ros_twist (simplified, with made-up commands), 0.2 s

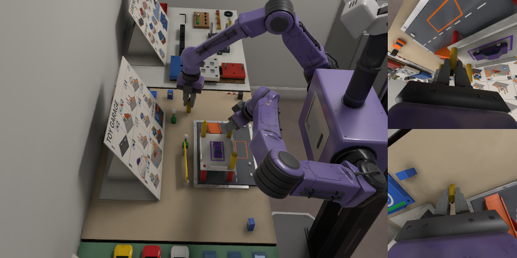R 526 -284 50, 0 0 -100, -97 23 0, 16. L 384 -81 125, 37 -36 -86, 70 72 1, 17. Base. Camera 549 908 1058, -3 -72 -69, -100 -1 6

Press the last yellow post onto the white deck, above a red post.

right_twist: {linear: {x: 0.000, y: 0.000, z: 0.000}, angular: {x: 0.00, y: 0.00, z: 0.00}}
right_gripper: {position: 0.000}
left_twist: {linear: {x: 0.000, y: 0.000, z: 0.000}, angular: {x: 0.00, y: 0.00, z: 0.00}}
left_gripper: {position: 0.000}
cmd_vel: {linear: {x: 0.000, y: 0.000}, angular: {z: 0.00}}
